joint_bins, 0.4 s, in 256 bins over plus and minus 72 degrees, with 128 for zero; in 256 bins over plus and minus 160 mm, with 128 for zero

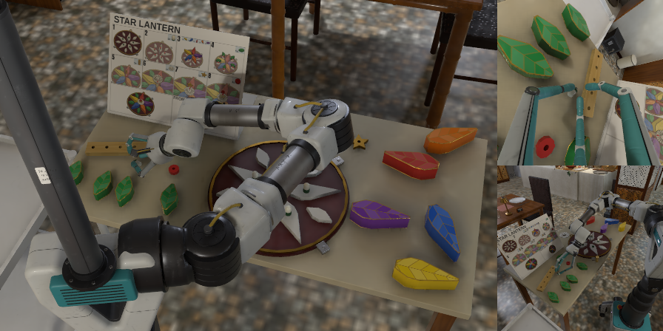R joints 93 47 -106 111 -119 31 -91, 576 12 37, 46 55 -70, 89 -28 36, 25, tips 0 -19 200, 16 9 199, -16 9 199. Torso joints 293. Base. Camera -511 -263 1304, 63 -2 -78, -8 -100 -4

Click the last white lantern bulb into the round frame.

126 127 127 127 125 126 130 36 128 128 128 128 128 128 128 128 128 128 128 128 128
